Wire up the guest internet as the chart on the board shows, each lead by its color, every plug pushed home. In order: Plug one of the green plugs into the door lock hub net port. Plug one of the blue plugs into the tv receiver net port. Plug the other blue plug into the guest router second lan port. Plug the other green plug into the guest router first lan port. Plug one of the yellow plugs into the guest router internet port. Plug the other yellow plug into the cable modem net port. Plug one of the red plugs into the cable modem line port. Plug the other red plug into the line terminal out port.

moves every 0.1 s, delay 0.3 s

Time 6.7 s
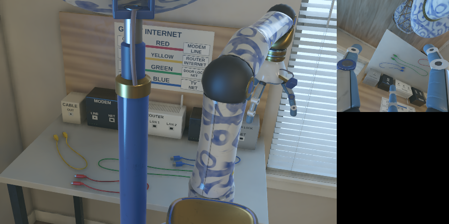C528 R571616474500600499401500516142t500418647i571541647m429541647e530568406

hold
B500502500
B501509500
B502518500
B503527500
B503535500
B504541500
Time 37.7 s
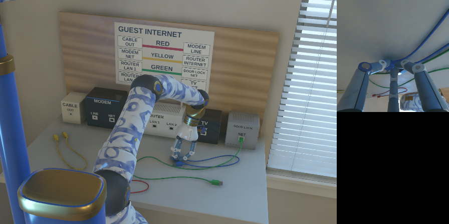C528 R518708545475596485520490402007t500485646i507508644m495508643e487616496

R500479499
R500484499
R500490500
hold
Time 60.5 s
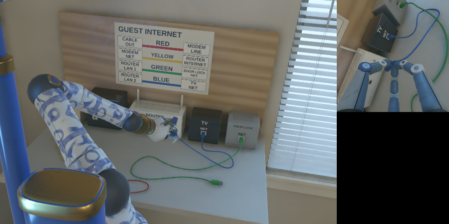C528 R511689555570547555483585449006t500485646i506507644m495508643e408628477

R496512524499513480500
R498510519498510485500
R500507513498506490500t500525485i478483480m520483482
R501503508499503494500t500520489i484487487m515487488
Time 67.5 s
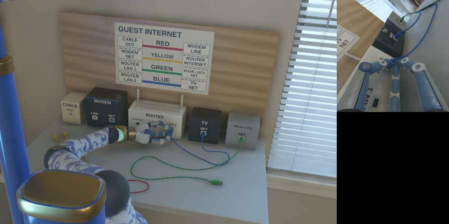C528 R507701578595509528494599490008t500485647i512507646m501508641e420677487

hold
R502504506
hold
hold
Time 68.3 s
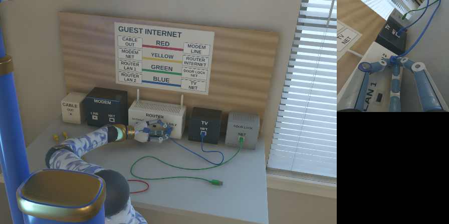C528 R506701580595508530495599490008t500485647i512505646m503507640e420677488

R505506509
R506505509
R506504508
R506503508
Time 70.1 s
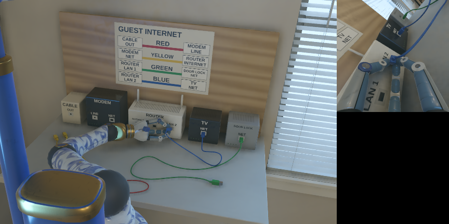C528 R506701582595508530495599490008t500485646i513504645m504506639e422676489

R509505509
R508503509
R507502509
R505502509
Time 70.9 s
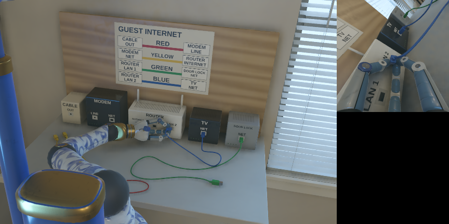C528 R506701583595509531495599489009t500485646i513504646m505507639e422676489

R507505508
hold
hold
R503505509501493501500
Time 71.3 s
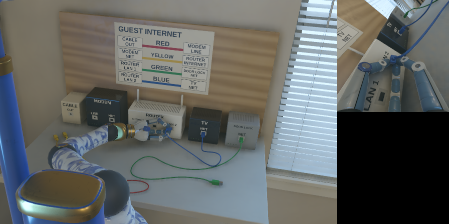C528 R506701583595508531495599489009t500485646i513504646m505507639e422677489

R502506508502488500500
R503507508501490500500
R505508508
R507508508
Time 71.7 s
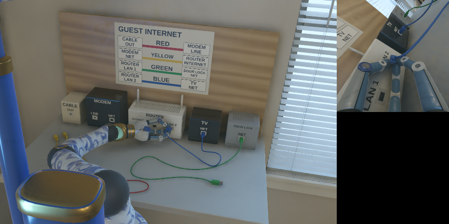C528 R506701583593508536495599490009t500485646i513504646m505507639e419679486

R510507508
R510504508
R509502508
R507501509
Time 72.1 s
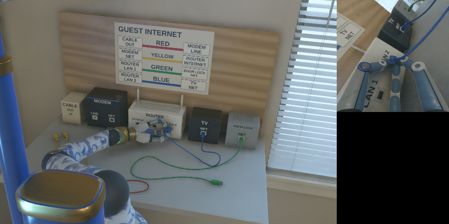C528 R506701583591507541496600492009t500485646i513504645m505506639e418680485

R504500509
R502502509
R501504509
R503505509
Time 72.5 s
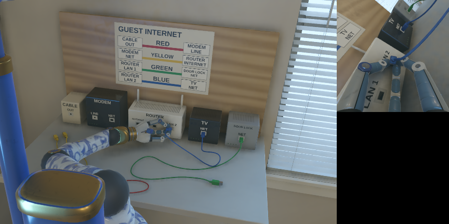C528 R506701583591507541496600491009t500486646i513505646m505508639e418679485

R506505508
hold
hold
R505505507t500525485i468484477m511484487
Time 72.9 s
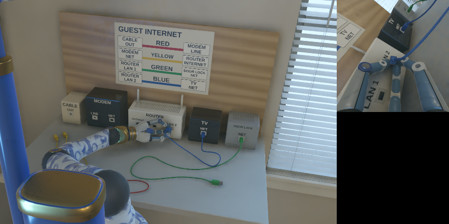C528 R506701583591507540496600491009t500486646i513505646m505507639e418679485

R504505506t500523487i471486480m508485490
R502504503t500521489i473487483m506487492
R501504499t500520490i475488484m504488493
R500503493t500519490i477489486m504488494
R499502486t500519490i478490486m504489494
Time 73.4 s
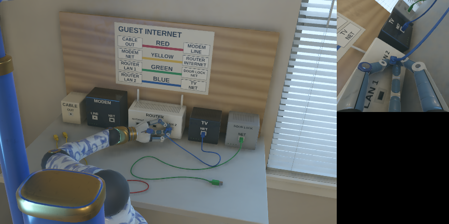C528 R506701583591507541496600491008t500485646i513505646m504507639e417679485

R497501482t500518491i480489487m504489494
R496500480
R497500481i481488488m504489495e487504484
R497500481
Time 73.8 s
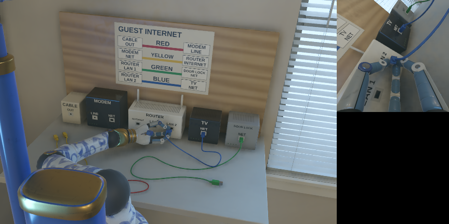C528 R505702578590508542496599490008t500485646i512506646m502508640e413679481

R497499485t500517492
R498499489i482488488
R499500494
R500500498
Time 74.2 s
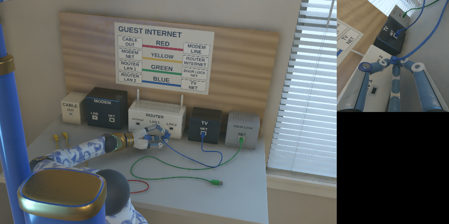C528 R504702570590508543496599490008t500485647i512506646m502508640e408680475

hold
hold
R500497499501500503500
R500494497502500507500
R500491496503500513500
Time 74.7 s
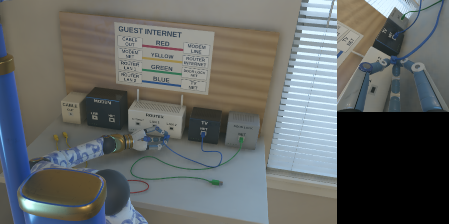C528 R503702569590508542496599490008t500485647i512506646m502508640e407680474

R500490495504499519500
R500488495505499525500
R501488494506499528500
R502491495507499530500
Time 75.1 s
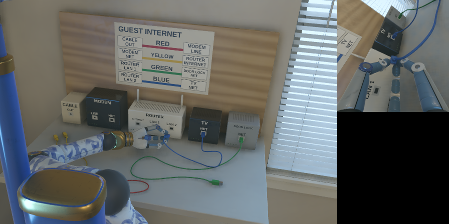C528 R503700567588519543482598494008t500485647i512506646m502508640e404666475

R503494497507499531500
R503496498506499532500t499516491i483487488m504490495
R503498498506499532500
R503500498507499531500
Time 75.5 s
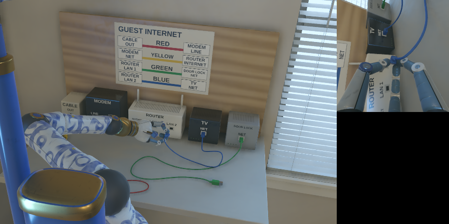C528 R503697565573548548444583502008t500485647i512506646m502508640e411628480

R504501499507499531500
R504502499507498530500
R503503500507498528500
R502506500506498527500e596485487
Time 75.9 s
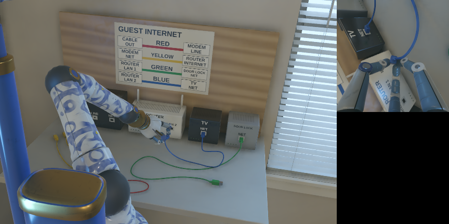C528 R503698565546570555414550509008t500485647i512506646m502508640e444597482

R503510500506498527500t499516492m505490495e593499486
R503512499506498526500t499516492e589509486
R503513499506498523500t499515492m504492496
R502511500505498518500t499515492i482486487
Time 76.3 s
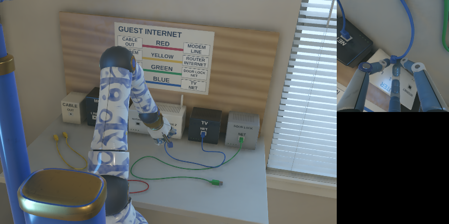C528 R503700565517576563401513511008t500486647i512506646m502508640e482589477

R502509500503499512500t499515492m504496497
R501507499501499507500t499515492i482485487m504498497
Rt499515492
Rt499515492
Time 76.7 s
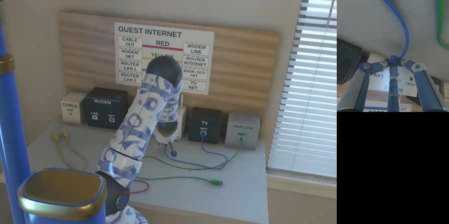C528 R503704566495572569402484509003t500487646i512506647m501501640e506595472

Rt499515492m505499497
Rt499515493i483484487
Rt499515493
R500501500t499515492m505500497
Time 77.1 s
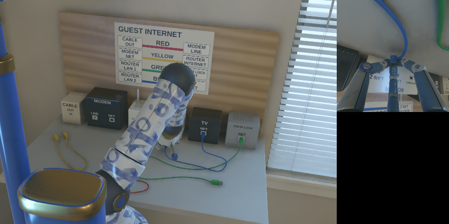C528 R503705565492571570402480508003t500487646i512506647m501501640e509597471

R500502500t499514492m505500498
R500504500t499514492i483483486
R500504500t499514492
R500503500t499514492m505501498
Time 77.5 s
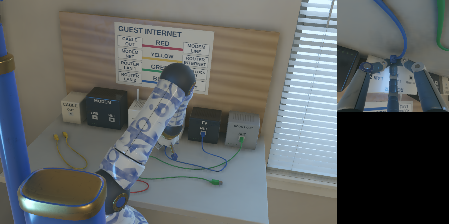C528 R503706565491571570402480508003t500487646i513507647m501502639e510597471

R499503500t499514492
R499503500t499514492i482482486
R500503500t499514492m505502498
R501502500t499514492
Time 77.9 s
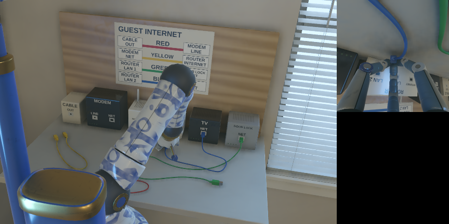C528 R504707565491571570402480508003t500487646i513506647m501502640e510598472

R500500500t499514492
Rt499514492
Rt499514492m505502498
Rt499514492i483481485
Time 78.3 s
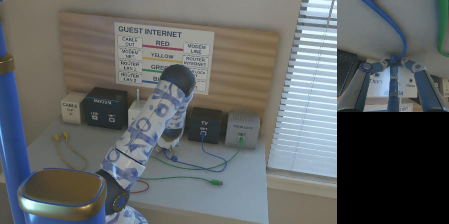C528 R503708565491571570402480508004t500487646i513506647m501502640e510598473

Rt499514492m505502498
Rt499514492m505503498
Rt499513493i482486487m504501498
R501500500t500506497i492492495m502501499
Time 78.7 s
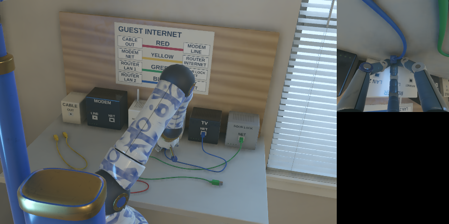C528 R503708565491571570402480508004t500487646i513506647m501502640e509598473

Rt500499500i499500500m500499500
Ri501500500m499500500
Rt500498500i501500500m498500500
Rt500498499i502500499m497501500
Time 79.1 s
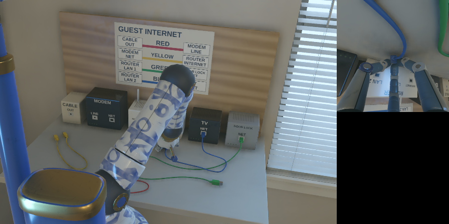C528 R503708565491571569402480508006t500487646i514507647m501503640e510598473

Rt500496500i503501500m496502501
Rt500495500i504502500m489505504
Ri502502500m488505505
Rm488504505
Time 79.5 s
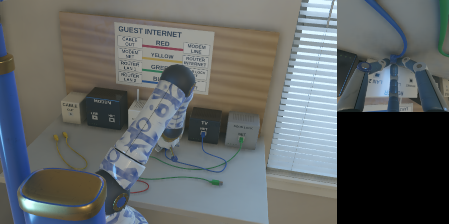C528 R503708565491571569402480508010t500483646i516508647m499504640e510598473

Rm492503503
R500498499t500497500i502502500m492503502
R500497499t500499500i501501500m496502501
R500493500t500496501i503502500m495503501
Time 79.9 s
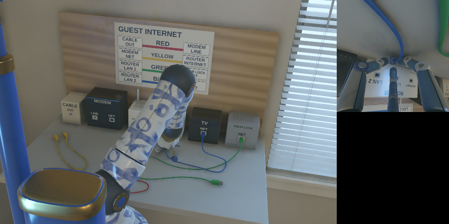C528 R503708565491571569402480508023t500479646i518510647m486509645e510598473

R500488500t500497500
R500484500
R500481500t500499500
R500485500m499500500
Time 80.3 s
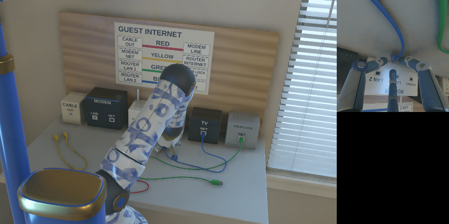C528 R504705565491571569402480508031t500476647i520512647m480512647e510596471

hold
R500499500
hold
hold
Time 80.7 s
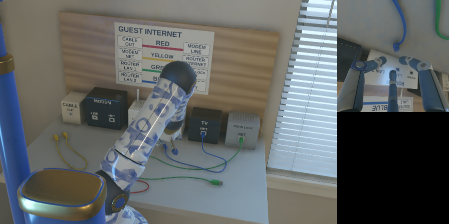C528 R504699565492571569402480508033t500475647i521512647m479512647e510594467

hold
hold
hold
hold
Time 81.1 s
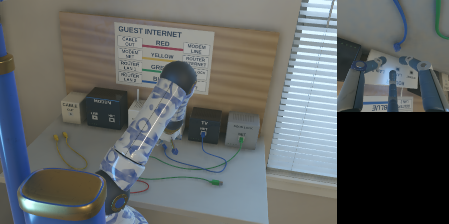C528 R504699565491571569402480508034t500475647i521512647m479512647e510594467

hold
hold
hold
hold
